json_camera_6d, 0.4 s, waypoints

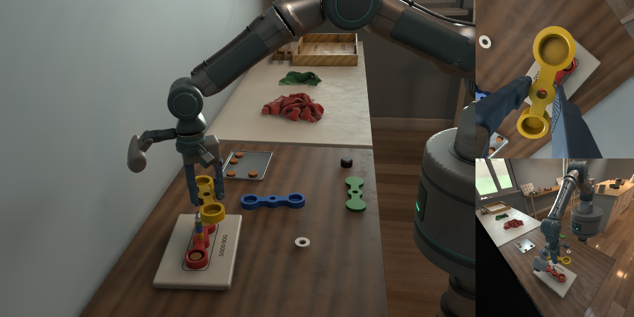R -93 94 1056, 6 89 45, -97 17 -19, 41. Base. Camera 725, -6 -89 -45
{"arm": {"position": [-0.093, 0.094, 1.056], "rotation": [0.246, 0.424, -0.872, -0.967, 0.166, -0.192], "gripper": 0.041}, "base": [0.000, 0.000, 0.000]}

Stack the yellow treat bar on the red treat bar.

{"arm": {"position": [-0.120, 0.110, 1.084], "rotation": [-0.101, 0.458, -0.883, -0.993, 0.004, 0.116], "gripper": 0.033}, "base": [0.000, 0.000, 0.000]}
